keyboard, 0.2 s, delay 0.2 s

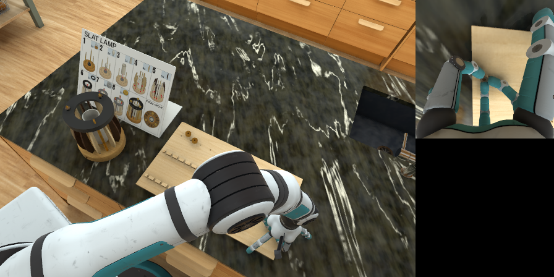R 296 946 250, -1 100 0, -23 0 97, 13, tips 0 -14 132, 106 -35 135, 8 12 132, -9 12 132, -107 -35 134. Base. Camera 954, 6 83 55, 100 -7 0

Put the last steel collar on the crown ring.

> r13 x3 little 1 1 1
